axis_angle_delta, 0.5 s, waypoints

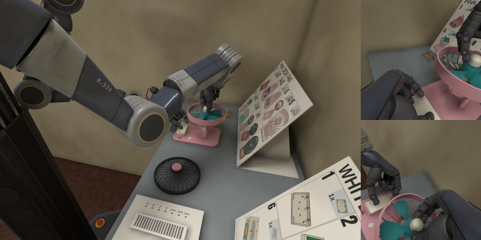R 493 125 143, 1 0 -100, 5 100 0, 21, tips 15 28 124, 24 63 126, 6 63 125, -9 40 66, -21 39 59. L 409 183 46, 52 -49 -70, -70 -71 -2, 19, tips 20 -23 124, 17 -71 125, 6 -44 73, -9 -40 64, -21 -40 58. Base. Camera 263 -472 490, 17 83 -54, 97 -22 -3

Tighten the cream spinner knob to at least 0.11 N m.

right position: 0.0 0.0 0.0; rotation: 0.15 0.17 0.97 2.5; gripper: 0.1; thumb: 0.2 1.7 -0.5; index: -0.1 -1.0 -0.3; middle: 0.0 -0.8 -0.3; ring: 0.0 0.0 -0.3; little: 0.1 0.0 -0.4
left position: -0.3 -0.3 -1.1; rotation: -0.16 0.96 -0.23 1.6; gripper: 2.4; thumb: -0.4 0.3 0.0; index: -0.2 -0.2 0.0; middle: 0.0 0.0 -0.1; ring: 0.0 0.0 0.0; little: 0.0 0.0 0.0
base: 0.0 0.0 0.0
